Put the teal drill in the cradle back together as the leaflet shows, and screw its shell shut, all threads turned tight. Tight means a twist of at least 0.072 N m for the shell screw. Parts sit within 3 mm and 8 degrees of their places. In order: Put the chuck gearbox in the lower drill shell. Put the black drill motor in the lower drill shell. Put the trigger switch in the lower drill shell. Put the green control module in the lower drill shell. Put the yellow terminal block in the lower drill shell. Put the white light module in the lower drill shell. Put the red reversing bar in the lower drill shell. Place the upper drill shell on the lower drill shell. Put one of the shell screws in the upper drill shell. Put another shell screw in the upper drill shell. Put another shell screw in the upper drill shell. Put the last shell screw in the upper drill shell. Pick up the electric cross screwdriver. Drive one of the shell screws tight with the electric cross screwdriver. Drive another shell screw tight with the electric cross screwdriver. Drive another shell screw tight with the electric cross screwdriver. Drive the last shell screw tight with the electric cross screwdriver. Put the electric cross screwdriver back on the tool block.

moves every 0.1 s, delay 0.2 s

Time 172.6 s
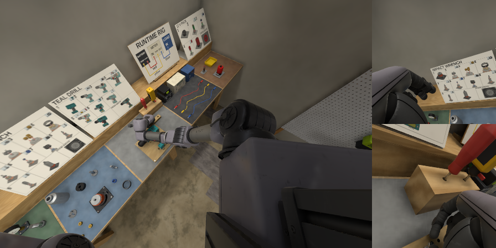C562 R427716360500600500505500600000t515535608i522557610m505544574r489540566l473537559e496642303 L386556258500600500599500488096t515512623i526395624m505394625r484394622l460398603e448569216 E417562

Rt500499500i500499500
Rt501502499i500498498m500500499r500500499
Rt501504498i500497497m500500497r500500497l500500498
Rt501504498
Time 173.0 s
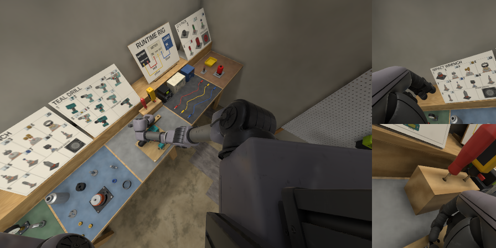C562 R427716360500600500505500600000t515535609i521553610m505544574r489540566l473537559e496642303 L386556258500600500599500488096t515512623i526395624m505394625r484394622l460398603e448569216 E417562

Rt501505498i500496498m500500497r500500497l500500497
Rm500500497r500500497
Rm500500497l500500498
Rm500500497r500500497l500500498
